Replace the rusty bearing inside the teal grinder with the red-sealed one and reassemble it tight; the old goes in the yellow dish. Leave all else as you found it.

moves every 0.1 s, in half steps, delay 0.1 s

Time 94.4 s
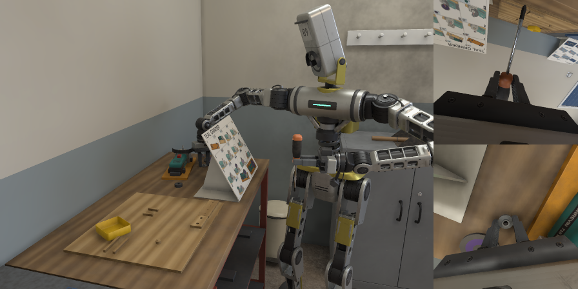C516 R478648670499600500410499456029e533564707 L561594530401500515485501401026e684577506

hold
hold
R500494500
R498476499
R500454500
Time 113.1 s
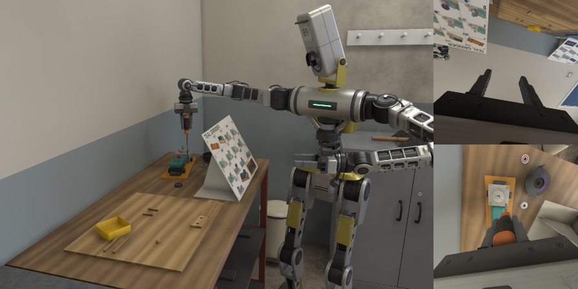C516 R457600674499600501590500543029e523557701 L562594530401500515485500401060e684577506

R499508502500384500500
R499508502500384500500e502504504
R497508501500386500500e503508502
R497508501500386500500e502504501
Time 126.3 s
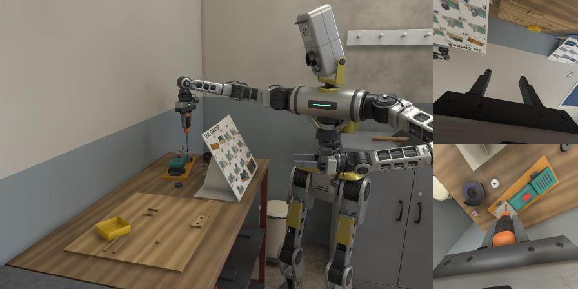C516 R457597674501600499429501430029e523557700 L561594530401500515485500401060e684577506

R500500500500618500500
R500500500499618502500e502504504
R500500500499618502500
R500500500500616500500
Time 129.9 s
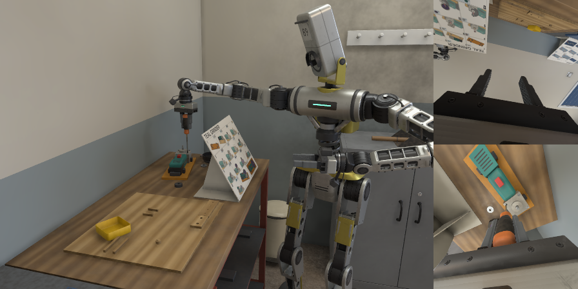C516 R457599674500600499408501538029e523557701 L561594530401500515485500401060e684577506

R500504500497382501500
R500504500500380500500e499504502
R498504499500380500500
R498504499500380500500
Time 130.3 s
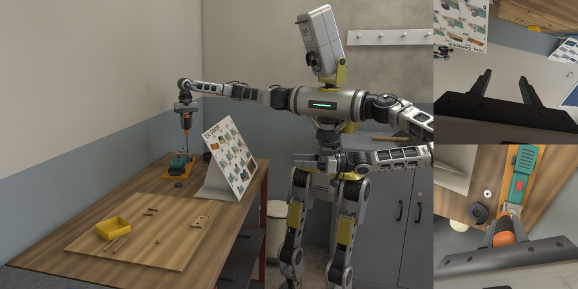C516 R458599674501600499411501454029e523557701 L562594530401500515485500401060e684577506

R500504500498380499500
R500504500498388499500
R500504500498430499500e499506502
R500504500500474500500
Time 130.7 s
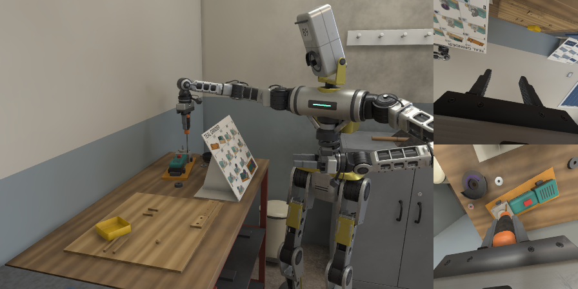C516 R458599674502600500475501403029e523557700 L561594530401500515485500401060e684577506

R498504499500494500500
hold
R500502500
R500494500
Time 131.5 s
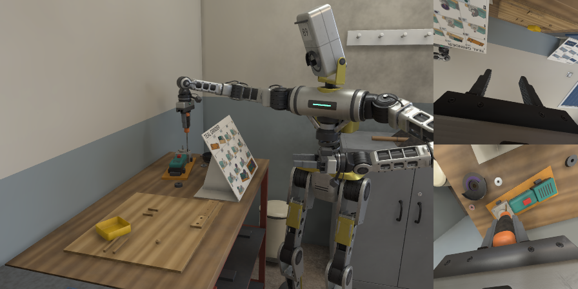C516 R457597674502600500454501411029e522557700 L561594530401500515485500401060e684577506

R500500500500616500500e499504502
R500500500500618500500
R500500500500618500500
R500500500500616500500e502502504
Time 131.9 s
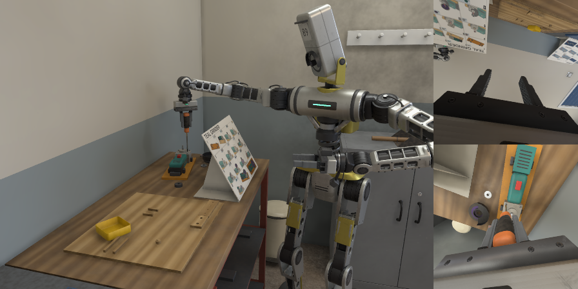C516 R457597674501600498401501489029e523557701 L561594530401500515485500401060e684577506

R498500499502616501500
R498498499502618501500
R500498500500618500500e502504504
R500500500499618502500
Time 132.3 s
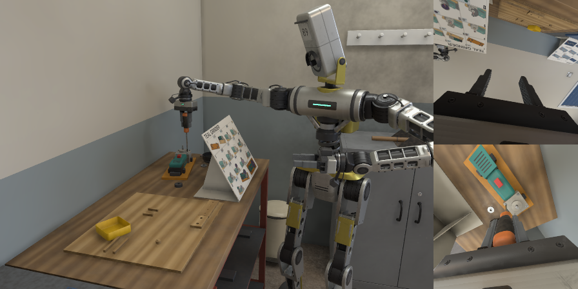C516 R457597674499600499427500569029e523557701 L561594530401500515485500401060e684577506

R500500500500618500500
R500500500500616500500
R500500500500616500500e499504502
R500500500500618500500
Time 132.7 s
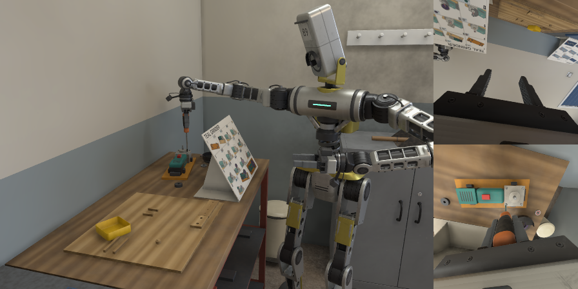C516 R457597674498600500506500600029e524557701 L561594530401500515485500401060e684577506

R500498500500618500500
R500498500500618500500e497502501
R500500500500618500500
R500500500500618500500
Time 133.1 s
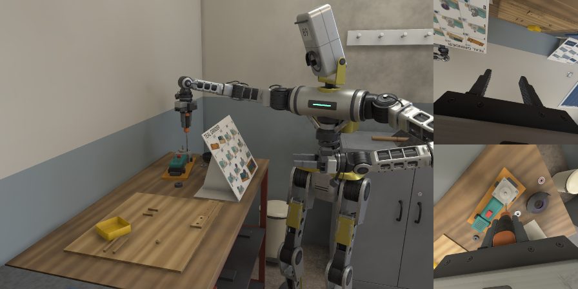C516 R457597674499600501581501559029e523557701 L561594530401500515485500401060e684577506

R500500500500616500500e496502499
R500500500500616500500
R502500501500610500500
R502508501500570500500
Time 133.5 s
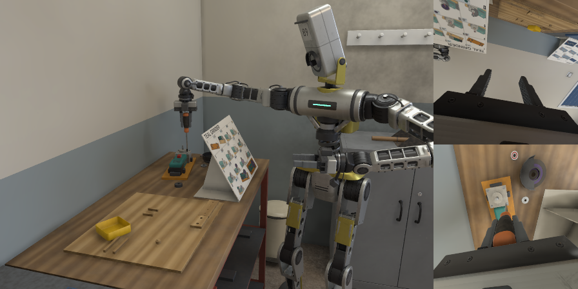C516 R457597674500600502599501487029e523557700 L561594530401500515485500401060e684577506

R500516500500518500500
R500514500500456500500e501504503
R498506499500408500500e502506501
R498504499500386500500
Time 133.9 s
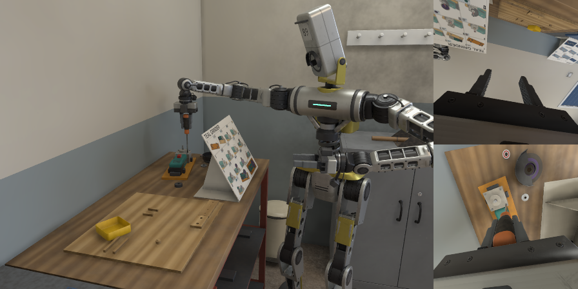C516 R457599674500600502600500501029e523558701 L561594530401500515485500401060e684577506

R498504499500386500500
R499504502500412500500
R499504502499442502500
R499504502499458502500e501504503
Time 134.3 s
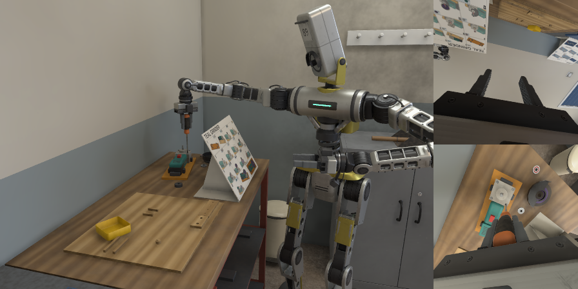C516 R457599674499600501579500561029e524557701 L561594530401500515485500401060e684577506

R498504499500460500500
R498504499500460500500
R498504499500454500500
R497504501499428502500
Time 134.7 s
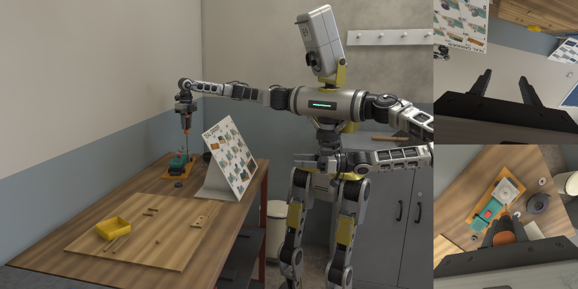C516 R457599674499600501561500579029e523557701 L561594530401500515485500401060e684577506

R497504501499400502500e502502504
R498504499499384502500
R498504499500380500500e503502502
R498504499500382500500
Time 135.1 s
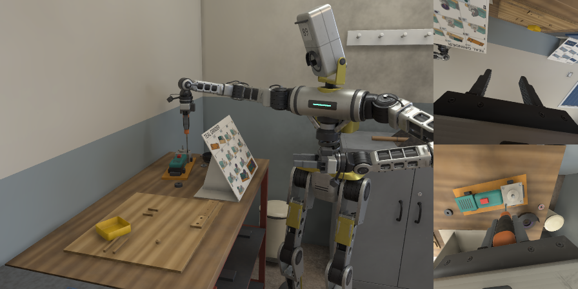C516 R457599674499600500481500598029e524557701 L562594530401500515485500401060e684577506

R498504499498382499500e502502501
R500504500497380501500
R500504500497380501500e499504502
R498504499500382500500
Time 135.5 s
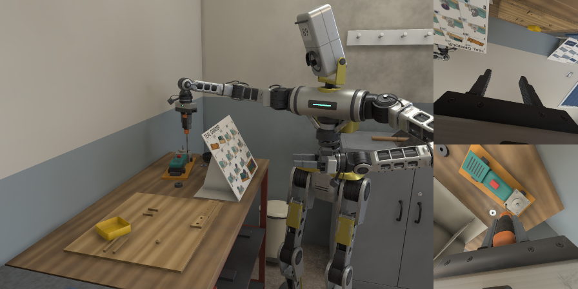C516 R458599674500600499418500557029e524557701 L561594530401500515485500401060e684577506

R498504499500382500500
R500504500498380499500
R500504500497380501500e499504502
R500502500498382499500
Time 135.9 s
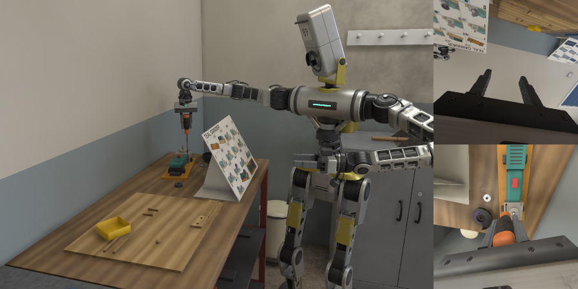C516 R458599674501600499403501474029e523557701 L561594530401500515485500401060e684577506

R498502499500382500500
R500502500500382500500e497502501
R500502500500390500500
R500502500498430499500
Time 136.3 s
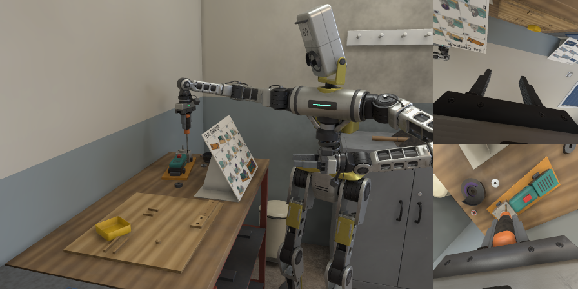C516 R458599674501600500466501406029e523557700 L561594530401500515485500401060e684577506

R500502500498474499500
hold
hold
R500494500
R500486500500508500500
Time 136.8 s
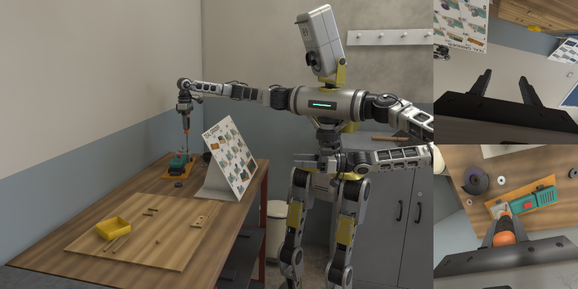C516 R458599674502600500478501403029e523557700 L561594530401500515485500401060e684577506

R498488499500550500500
R500494500500594500500
R500500500500614500500e499504502
R500500500500616500500
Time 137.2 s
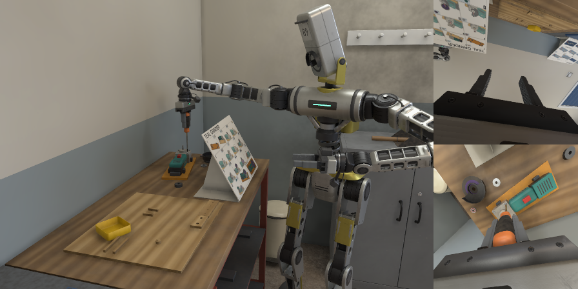C516 R457597674502600499436501423029e522557700 L561594530401500515485500401060e684577506

R498500499500616500500
R500498500500616500500e501502503
R500498500500618500500
R500500500500618500500
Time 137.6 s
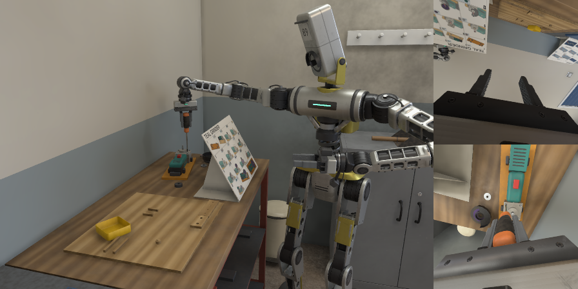C516 R457597674501600498400501499029e523557700 L561594530401500515485500401060e684577506

R500500500502618501500e502502504
R500500500502618501500
R500500500500616500500
R500500500500616500500e499502502
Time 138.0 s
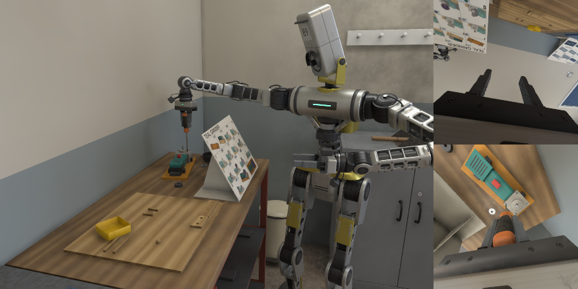C516 R457597674499600499435500576029e523557701 L561594530401500515485500401060e684577506

R500500500500618500500
R498498499499618502500
R500498500500618500500e497502501
R502500501500618500500
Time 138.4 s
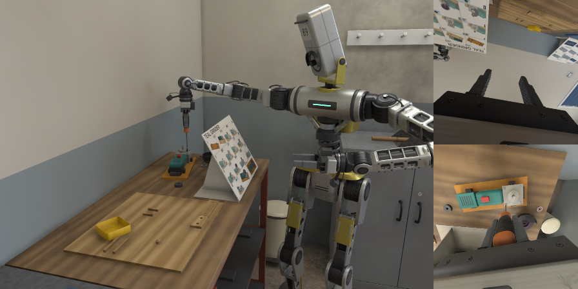C516 R457597674498600500506500600029e524557701 L561594530401500515485500401060e684577506

R500500500500616500500
R500500500500616500500e497502501
R500500500500618500500
R500500500500618500500
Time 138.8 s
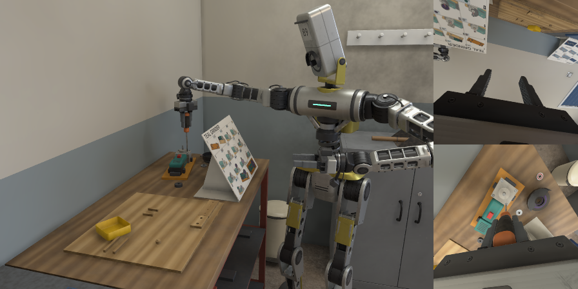C516 R457597674499600501580501559029e523557701 L561594530401500515485500401060e684577506

R500498500500618500500e496502499
R500500500500610500500
R500510500500568500500
R500516500500516500500
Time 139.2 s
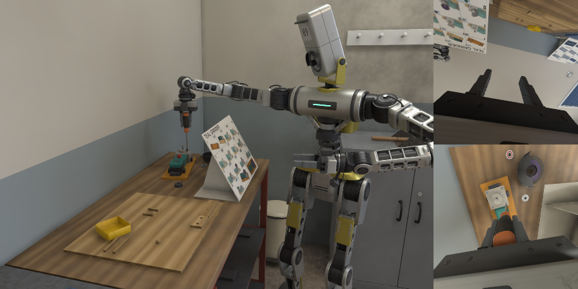C516 R457597674500600502596501472029e523557700 L561594530401500515485500401060e684577506

R502512501500456500500
R498506499500408500500e502502504
R498504499500386500500
R498504499500382500500
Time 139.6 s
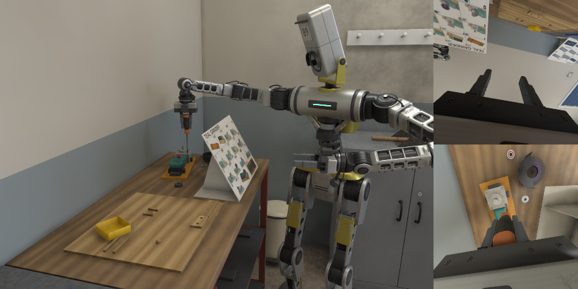C516 R457599674500600502599500512029e523557701 L562594530401500515485500401060e684577506

R499504502499380502500e504502505
R497504501499380502500
R498504499500380500500
R498504499500380500500e501502503
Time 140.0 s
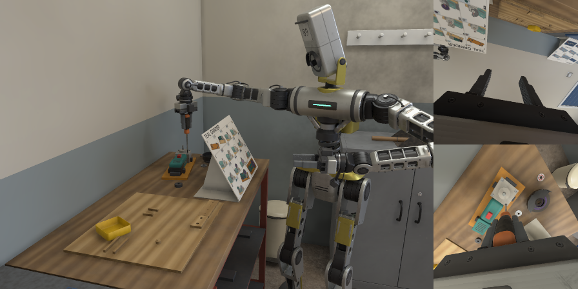C516 R457599674499600501554500584029e523557701 L562594530401500515485501401060e684577506

R498504499499380502500
R498504499499382502500
R500506500499382502500e501502503
R498506499500380500500
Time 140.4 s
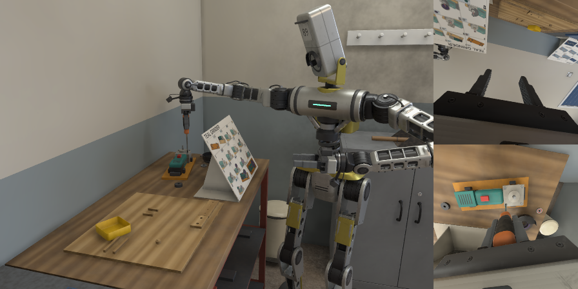C516 R457599674499600500470500595029e524557701 L562594530401500515485500401060e684577506

R497506501498380499500
R498506499498380499500e499502502
R500506500499380502500
R500506500499380502500
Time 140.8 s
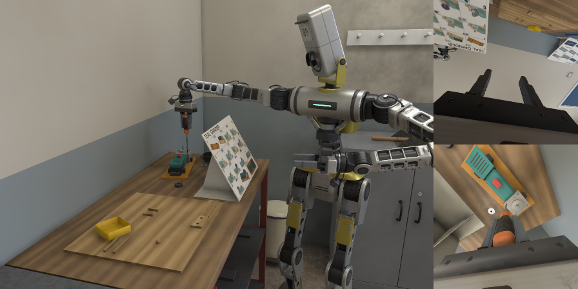C516 R457599674500600499412501548029e523557701 L562594530401500515485500401060e684577506

R498506499498382499500e498502499
R498506499498382499500
R498506499500380500500
R500506500498380499500e497502501
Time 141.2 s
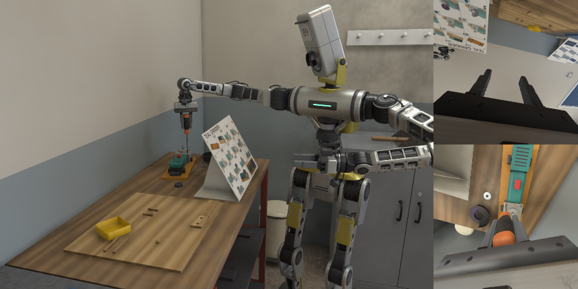C516 R457599674501600499407501463029e523557700 L561594530401500515485501401060e684577506

R500506500498380499500
R500506500498388499500
R500506500500430500500
R500506500500474500500
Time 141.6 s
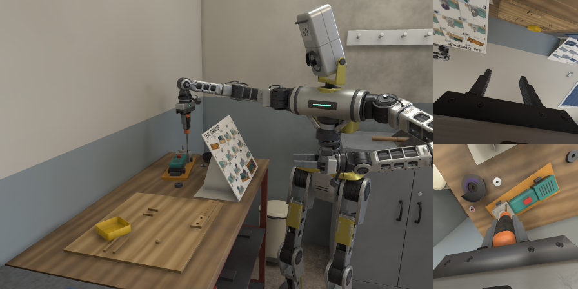C516 R458599674502600500467501406029e523557700 L562594530401500515485500401060e684577506

R497506501498494499500
hold
hold
R500494500
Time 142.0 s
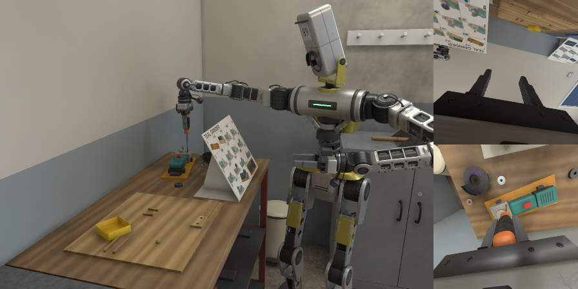C516 R457599674502600500478501402029e522557700 L562594530401500515485500401060e684577506

R500484500500506500500
R500480500500546500500e497508501
R500484500500586500500
R500490500500606500500
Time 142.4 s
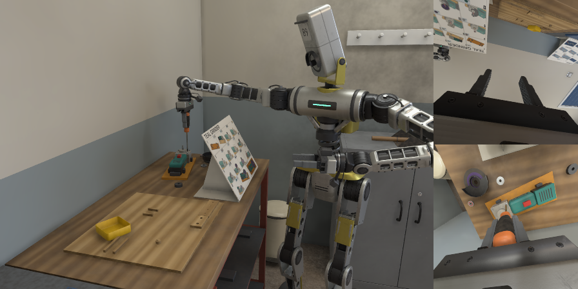C516 R457596674502600500456500410029e522557700 L561594530401500515485500401060e684577506

R501492503500610500500
R501492506500610500500
R500496507500610500500e502504504
R501498510500610500500
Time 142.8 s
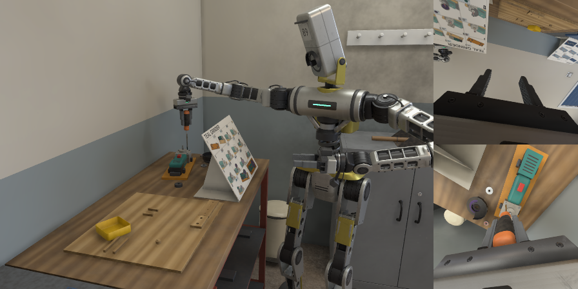C516 R457594675501600499405501470029e523557700 L561594530401500515485500401060e684577506

R500500512500610500500
R500500512500610500500e506502506
R502500511500610500500e504506505
R501500513500610500500e507504504
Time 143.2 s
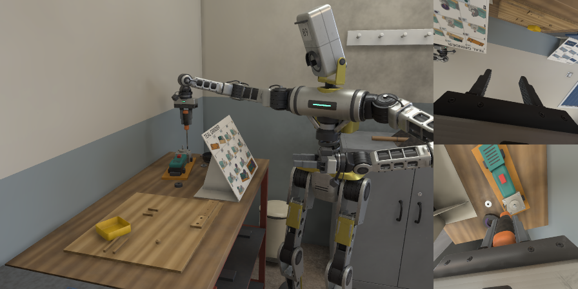C516 R457594677500600498408501540029e523557701 L561594530401500515485500401060e684577506

R501500513502610501500e506502506
R501500513502610501500e505502503
R501500513500610500500e503500502
R500500512498610499500e503500502
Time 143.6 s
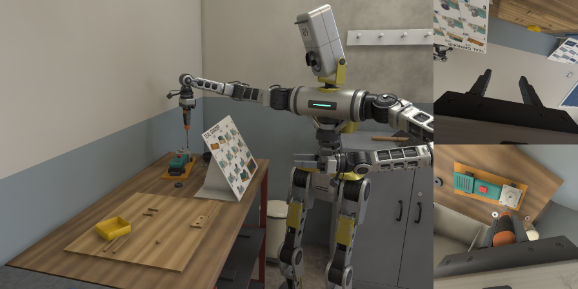C516 R458594680498600500477500597029e525558702 L561594530401500515485501401060e684577506

R500500512500610500500e502500501
R501500513500610500500e503502502
R501500513500608500500e506494502
R501500513500610500500e503488502
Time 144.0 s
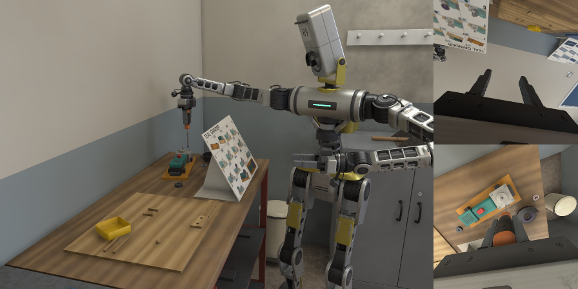C516 R458595683498600500547501588029e525558702 L561594530401500515485501401060e684577506

R501502513500610500500
R502502511500610500500
R502500511500610500500
R501500513500610500500e502502501
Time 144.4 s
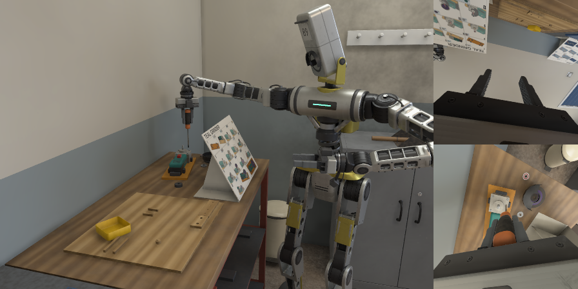C516 R458595685499600501596501526029e526556703 L561594530401500515485500401060e684577506

R501500513500610500500e500506500
R501500513500610500500e500504500
R502500511500602500500e502500501
R503500507500564500500
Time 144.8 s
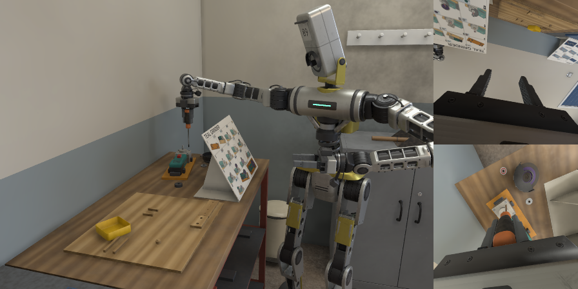C516 R458595688500600502585501447029e527557703 L561594530401500515485500401060e684577506

hold
hold
R498500499500500500500
hold
R500510500
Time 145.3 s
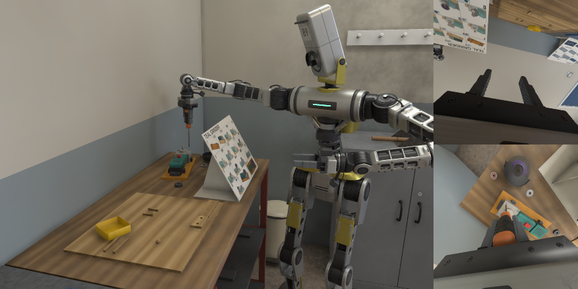C516 R458595689501600501567501426029e527556703 L561594530401500515485500401060e684577506

R503522499498500499500
R502526501
R500520500500492500500
R500510500500452500500
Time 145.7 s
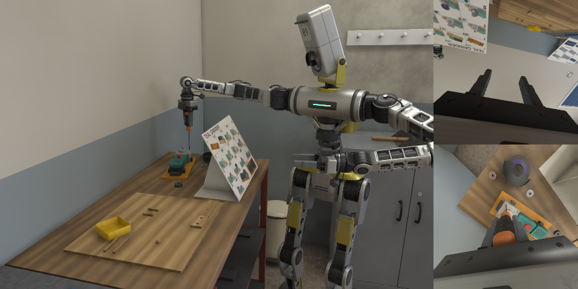C516 R459599689501600501567500426029e527557704 L561594530401500515485500401060e684577506

R498506499500410500500e503504502
R498508499500390500500
R498508499500384500500
R498506499498382499500e503502502
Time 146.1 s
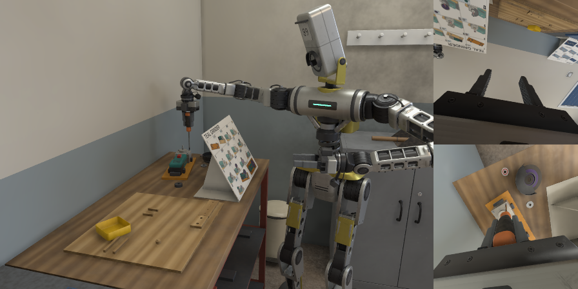C516 R459600689500600502598500481029e528556704 L562594530401500515485500401060e684577506

R497506501498384499500
R498506499498384499500
R500506500497384501500e507502504
R500506500497384501500
